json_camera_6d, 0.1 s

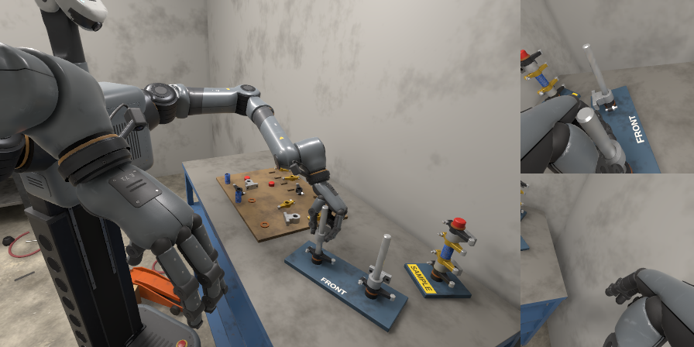R -104 116 334, -3 90 44, 90 22 -38, 96, tips 17 -13 122, 29 106 123, 6 107 125, -18 107 121. L 166 159 765, -26 94 23, -84 -34 42, 13, tips 17 -26 123, 25 -65 125, 6 -45 63, -14 -42 56. Base. Camera 586, 3 -90 -44
{"right": {"position": [-0.104, 0.116, 0.334], "rotation": [0.436, -0.385, 0.813, 0.899, 0.219, -0.378], "gripper": 0.096, "thumb": [0.017, -0.013, 0.122], "index": [0.029, 0.106, 0.123], "middle": [0.006, 0.107, 0.125], "ring": [-0.018, 0.107, 0.121]}, "left": {"position": [0.166, 0.159, 0.765], "rotation": [-0.476, 0.089, -0.875, -0.841, -0.336, 0.424], "gripper": 0.013, "thumb": [0.017, -0.026, 0.123], "index": [0.025, -0.065, 0.125], "middle": [0.006, -0.045, 0.063], "ring": [-0.014, -0.042, 0.056]}, "base": [0.000, 0.000, 0.000]}

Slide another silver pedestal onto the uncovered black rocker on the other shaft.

{"right": {"position": [-0.104, 0.116, 0.335], "rotation": [0.436, -0.385, 0.813, 0.899, 0.219, -0.379], "gripper": 0.096, "thumb": [0.017, -0.013, 0.122], "index": [0.029, 0.106, 0.124], "middle": [0.006, 0.107, 0.125], "ring": [-0.018, 0.107, 0.121]}, "left": {"position": [0.163, 0.189, 0.782], "rotation": [-0.475, 0.090, -0.875, -0.841, -0.337, 0.422], "gripper": 0.000, "thumb": [0.021, -0.043, 0.118], "index": [0.023, -0.046, 0.118], "middle": [0.006, -0.045, 0.063], "ring": [-0.013, -0.043, 0.056]}, "base": [0.000, 0.000, 0.000]}
